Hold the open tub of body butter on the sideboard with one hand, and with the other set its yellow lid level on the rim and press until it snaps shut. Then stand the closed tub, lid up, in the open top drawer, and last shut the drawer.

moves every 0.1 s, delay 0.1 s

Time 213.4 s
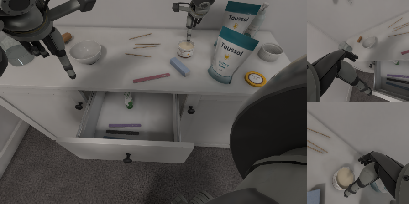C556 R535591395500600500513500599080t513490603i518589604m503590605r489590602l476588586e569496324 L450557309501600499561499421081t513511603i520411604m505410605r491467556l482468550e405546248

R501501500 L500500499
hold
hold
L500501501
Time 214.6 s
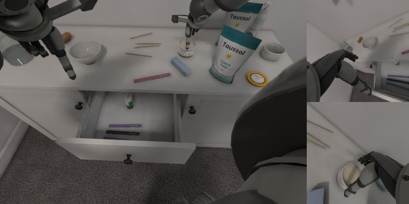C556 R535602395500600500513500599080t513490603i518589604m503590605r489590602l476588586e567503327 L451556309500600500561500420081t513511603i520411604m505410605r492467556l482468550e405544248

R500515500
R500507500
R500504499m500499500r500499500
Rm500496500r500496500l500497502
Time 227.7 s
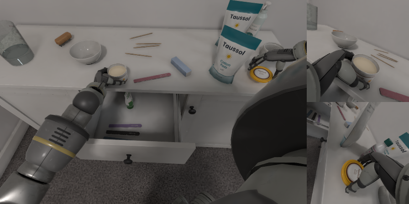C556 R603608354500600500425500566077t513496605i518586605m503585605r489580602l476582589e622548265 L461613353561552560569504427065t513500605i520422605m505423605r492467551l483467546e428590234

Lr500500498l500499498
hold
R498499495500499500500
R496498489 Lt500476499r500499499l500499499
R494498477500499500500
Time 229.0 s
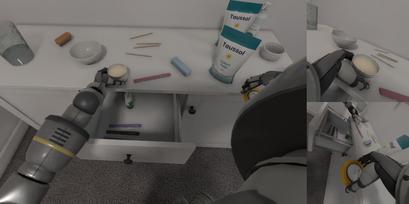C556 R583604321500600501419500558077t513496605i518586605m503585605r490581602l476582589e623544237 L461613353561552560569504427065t512500605i520422605m505423605r492465547l482465542e428591234

R449496506500502501500
R449496511500505501500
R450496515499507501500
R451495517499509501500
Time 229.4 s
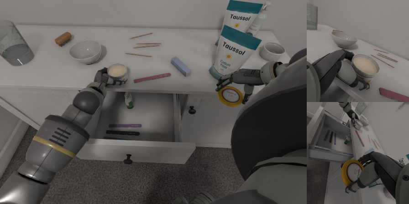C556 R560603324500600500421500561077t513496605i517586605m503585605r490581603l476582589e624543247 L461613353561552560569504427065t512500605i520422605m505423605r491465547l482464542e428591234

R452495519499510501500
R452495520500511501500
R452495520500511501500
R452494521499511501500
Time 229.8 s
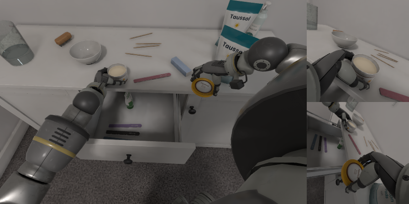C556 R539601332499600499431500572077t513496605i517586605m503585605r490581603l476582589e621548269 L461613353561552560569504427065t512500605i520422605m505423605r491465547l482464542e428591234

R452494521499512501500
R455495521499512501500
R458495521500512501500
R457494521500512501500e442433565
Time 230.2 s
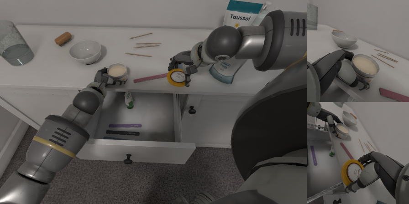C556 R518598341498600498444500583077t513496605i517586605m503585605r490581603l476582589e610539299 L461613353561552560569504427065t512500605i520422605m505423605r491465547l482464542e428591234

R454494521499512501500e436449553
R451496521499512502500
R451494522500512501500
R452494521499512501500
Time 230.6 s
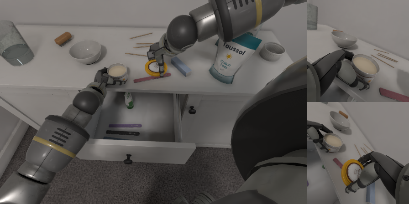C556 R498596350496600498461500592077t513496605i517586605m503585605r490581603l476582589e583515323 L461613352561552560569504427065t512500605i520422605m505423605r491465547l482464542e428591234

R453494521499512501500e444493518
R457495520500511501500e452500513
R463496517500509501500t501523501i500488503r499497500e459499508
R473496512500506501500
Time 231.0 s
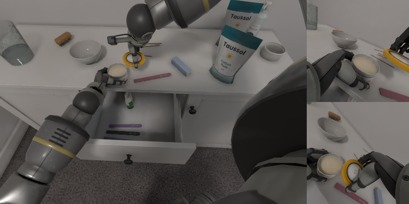C556 R478593359495600498477501597077t513496605i517586605m503585605r490581603l476582589e558511331 L462613352561552560569504427065t512500605i520422605m505423605r491465547l482464542e428591233

R484497507500504500500
R493499504500502500500
hold
R500500500
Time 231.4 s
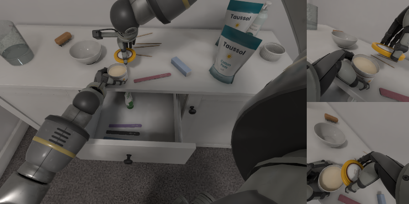C556 R472593362495600498482501598077t513496605i518586605m503585605r489580602l476582589e548510333 L461613352561552560569504427065t512500605i520422605m505423605r491465547l482464542e428591234

hold
hold
R495502495t499523501r501497500
R488505489501500501500
R484509485501500502500
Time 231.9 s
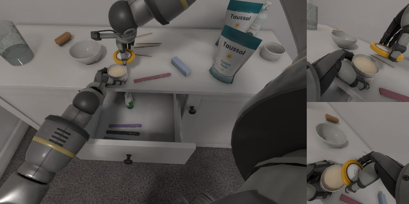C556 R470593360494600498482501598077t513496605i518586605m503585605r489580602l476582589e547510333 L461613352561552560569504427065t512500605i520422605m505423605r491465547l482464542e428591234

R485511484e487511502
R488512488500500501500e492517503
R492512493e495516503
R496512497
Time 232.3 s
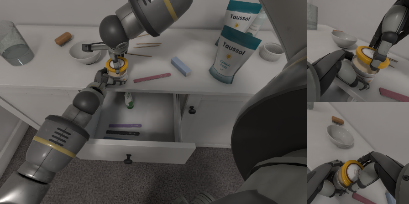C556 R464598355492600499482500598077t513496605i518586605m503585605r489580602l476582589e542515334 L461613353561552560569504427065t512500605i520422605m505423605r491465547l482464542e428590234

R498510499
R500509500
R501507500
R501505500
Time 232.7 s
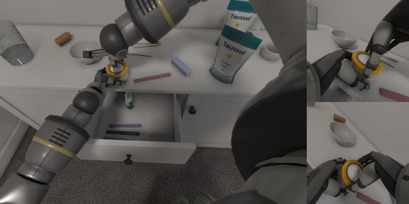C556 R464602354492600499482500598077t513496605i518586605m503585605r489580602l476582589e540518334 L461613352561552560569504427065t512500605i520422605m505423605r491465547l482464542e428591233

R500504500t500520501i499490502m501494500r500498500
Rt500508501i500496501m500497500r500499500
R501503500501500500500t501500500i500501500m500501500r500501500
Rt500500501l500501500
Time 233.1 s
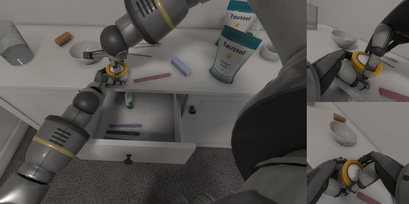C556 R463603354492600499482500598078t512495604i518586605m503585605r489580602l476582589e540519334 L461613352561552560569504427065t512500605i520422605m505423605r491465547l482464542e428591234

Rt500500501i500501500m500501500r500501500
Rt500500501m500501500r500501500l500501499
Rt500499500m500503500r500503500l500503499
Lt502476499r500499500
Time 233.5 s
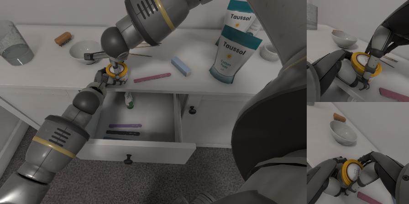C556 R464603354492600500482499598080t513492604i518588605m503587605r489582602l477581589e540519334 L461613352561552560569504427065t512500605i520422605m505423605r491465547l482464542e428591233

hold
hold
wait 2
R499499500t500505500i500497500m500497500r500497500
R499499499t500507500i500495500m500494500r500495500l501498501
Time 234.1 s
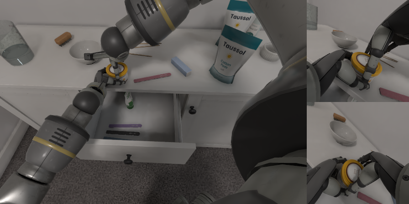C556 R464603354492600500482499598080t512491604i518587605m503589605r489584602l476584588e540519334 L461613352561552560569504427065t513500605i520422605m505423605r491464547l482464542e428591233

Rt500502501i500501500
Rm500494500r500495500
Rt501508501i500501500m500499500r500501500l500498501
R500501499t501519502i499494502m501498501
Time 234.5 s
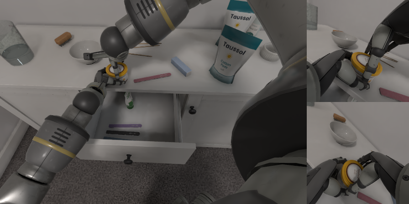C556 R464603354492600500482499598080t512492604i518586605m503584605r489579602l477583589e540519334 L461613352561552560569504427066t513500605i520422605m505423605r491464547l482464542e428591233

R499501498t501527501i499490503m501495501r500501500
R499501499t501526501i499487503m501491501r501495500
R499502500t501524500i500486503m500490500
R500503500t501518501i500490503m500492501r501496501
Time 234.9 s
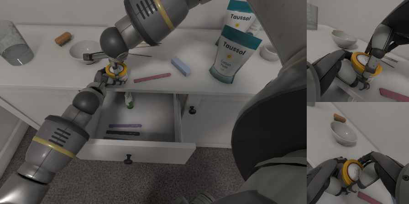C556 R463603353492600500482499598076t512497605i518586605m503585605r489580602l477581589e540519334 L461613352561552560569504427065t513500605i520422605m505423605r491464547l482464542e428591234

Rt500506501i500497501m500498500r500500501
Rt500501500i500501499m500502500r500502500
Rt500501500i500502499l500501500
Rt500500501m500502500r500502500l500501499
Ri500501500r500502500l500502499
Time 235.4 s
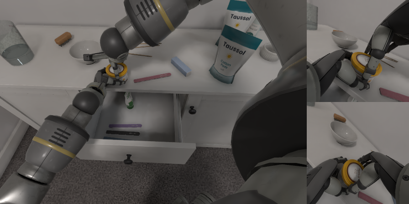C556 R463603353492600500482499598080t512495604i518588605m503587605r489582602l477581589e540519334 L461613352561552560569504427065t513500605i520422605m505423605r491464547l482464542e428591233

Rt501499500m500503500r500504500l500504498 Lt501476499
Rt501498500i500501500
Ri500501500
Rr500501500
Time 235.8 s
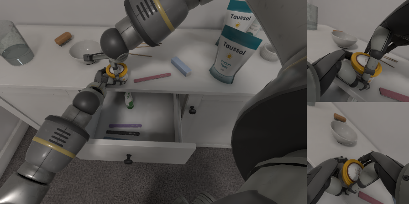C556 R463604353492600500482499598080t512493604i518589604m503590605r489586602l477583588e540519334 L461613352561552560569504427065t513500604i520422605m505423605r491464547l482464542e428591233

hold
Rt500501500
Ri499500500
hold
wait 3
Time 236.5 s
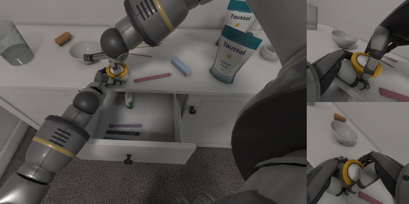C556 R463604353492600500482499598080t512493604i517589604m503590605r489586602l477584588e540519334 L461613352561552560569504427065t513500604i520422605m505423605r491464547l482464542e428591233

hold
Ri501500500
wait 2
R500494500
R500488501
R498489508500500498500
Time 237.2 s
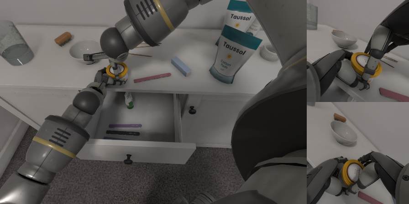C556 R463603353492600500482499598080t512493604i518589604m503590605r489586602l477584588e540519334 L462613352561552560569504427065t513500604i520422605m505423605r491464547l482464542e428591233

R496493516500500497500t500497500m501500500r500503500l499504498
R494497522500500496500r500504500
R495500525500500495500
R496504519500500496500t501499500 Lt500477499i500514500
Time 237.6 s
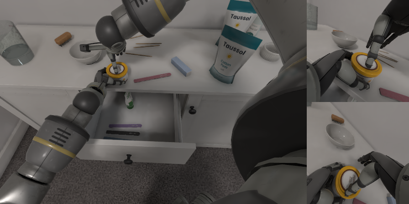C556 R462599359496600500482500598080t512490603i518588605m503590605r489589602l476586587e538516334 L461613352561552560569504427065t513500604i520422605m505423605r491464547l482464542e428591233

R498507509500500498500
R499509503
R500511501
R500512500
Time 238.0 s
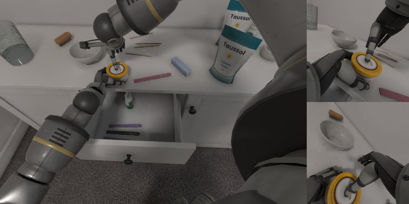C556 R461602365500600500482500598080t512489603i518588605m503590605r489590602l476588586e534518334 L461613352561552560569504427066t512501604i521423605m505423605r491464547l482464542e428591233

R501515499
R501517498t501504502
R502518498t502507503
R502516498t503510504
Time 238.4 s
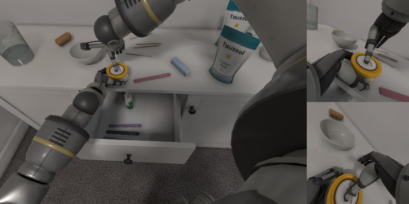C556 R460604366499600498482502598080t511483600i518588605m503590605r489590602l476588586e533520334 L461613353561552560569504427066t512501604i520423605m505424605r491464547l482464542e428591234

Rt504512505 L500500502500500500500t501475500i499512501m500510499
Rt505514506
Rt505516506
R503513498t506518506
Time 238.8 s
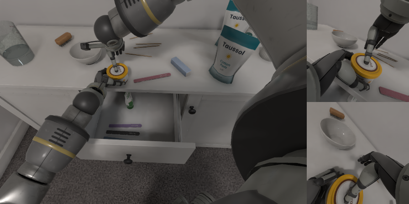C556 R460604366499600497482503598080t510481600i518588605m503590605r489590602l476588586e533520334 L461613352561552560569503427066t512502604i520424606m505424605r491464547l482464542e428591234

R503505498t507519506
R503496499t507520506
R502491499504499500500t506518505
R501489495504498500500t505515504
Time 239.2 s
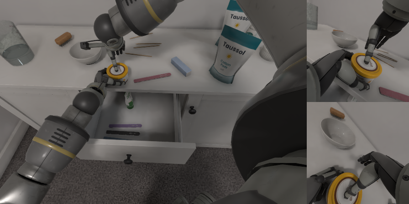C556 R461603364500600496482504598080t513489603i518588605m503590605r489590602l476588586e534518334 L462613352561552560569503427065t512501604i520423606m505424605r491464547l482464542e428591234

R503491484503495500500t502508502 Lt502476499
R506496476501492501500t498493499
R506503476500492501500t496488497
R505507480500493500500t496488497
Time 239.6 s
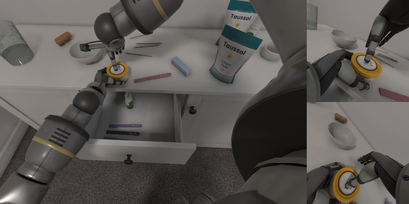C556 R463599358500600499475501597075t517502607i518588605m503590605r489590602l476588586e538515334 L462613352561552560569504427065t512501604i520423606m505424605r491464547l482464542e428591233

R503511488
R501513496
R499510500
R500506500t500501500m500498500r501498500l500499501
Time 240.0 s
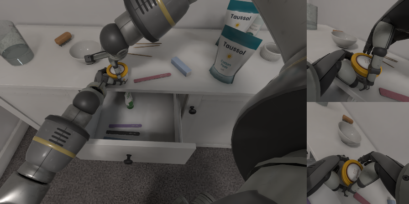C556 R464603353500600500469500595080t513490603i518589604m503590605r489590602l476588586e539517334 L462613352561552560569504427065t512501604i520423606m505424605r491464547l482464542e428591233

Rt500504501m500495500r501495500l501497502
R500503500t500505501m500495500
R500503499t500508501m500495500r500496500l500497502
Rm500501500r500496500l500496502
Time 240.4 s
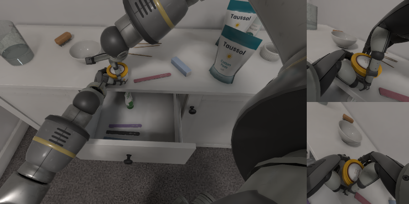C556 R464604353500600500469500595080t513493604i518590604m504587605r490586602l477585587e538517334 L462613352561552560569504427065t512501604i520423606m505424605r491464547l482464542e428591234

Rt500506501i499496501m500497500l500498501 Lt503475500i498513500
Rt500519502i499488503m500492501
R500500500t501534500i499480505m500487501
R500498500t501539498i499479504m500487501
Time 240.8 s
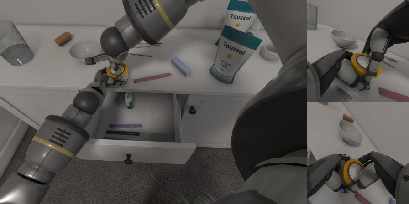C556 R464604353500600500469500595079t513496605i518589604m503587605r490583602l477582589e538517334 L462613352561552560569504427066t512501604i520423606m505424605r491464547l482464542e428591234

Rt502539497i499479504m500487500r500499500
Rm501486500r500494501
Rt502537497m501485500
Ri498479504
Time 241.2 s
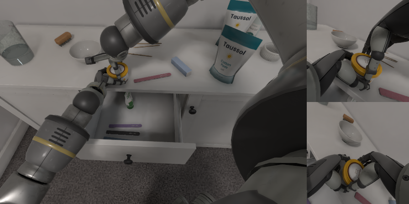C556 R464604353500600499468500595076t513498605i519588605m503587605r489582602l477582589e539517334 L462613352561552560568504427065t513501604i519423606m505424605r491464547l482464542e428590233

Lt502481500i500509500m500507499
Lt501494501i500503500m500502500
Lt500501500i499500500m500499500
Li499500500
Li500499500m500499500
Lt500500501i500499500m500499500
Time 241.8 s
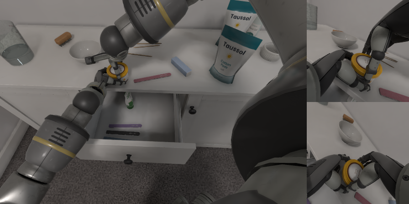C556 R464604353500600499469501595076t514498605i519588605m503586605r489581603l477582589e539517334 L462613352561552560569504427069t513504604i519422606m505423605r491464547l482464542e428590234

Lt500502500i500497500m500497500
Lt500506499i500494500m500491500r500501502l500501502
Lt500507498i500493500m500489500r500501503
Rt500538497r501496500 Lt500505499i500493499r500502506l501502505
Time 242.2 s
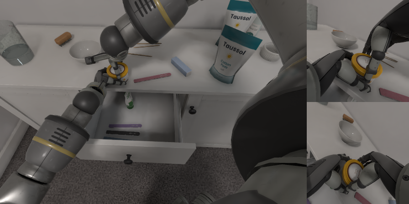C556 R464604353500600499469501595076t514498605i519588605m503586605r489581603l477582589e539517334 L462613352561552560569504427079t513508604i519417606m505417606r491465548l482465543e428591233

Ll500501503
Lr500500503l500501503
Lt500499500m500499500r500500502l500501503
Lr500500502l500501504
L499500499l500500504
